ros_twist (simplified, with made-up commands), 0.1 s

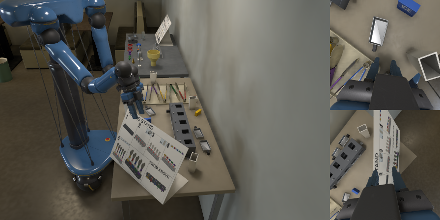R 722 -359 322, 36 -9 -93, -16 -99 3, 40. L 479 71 77, 19 0 -98, -53 -84 -10, 33. Base. Camera 1180 -1136 992, -31 75 -58, 91 41 4

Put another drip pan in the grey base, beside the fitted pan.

right_twist: {linear: {x: 0.000, y: 0.000, z: 0.000}, angular: {x: 0.00, y: 0.00, z: 0.00}}
right_gripper: {position: 0.040}
left_twist: {linear: {x: -0.129, y: -0.015, z: -0.025}, angular: {x: 0.09, y: 0.30, z: -0.64}}
left_gripper: {position: 0.033}
cmd_vel: {linear: {x: 0.000, y: 0.000}, angular: {z: 0.00}}
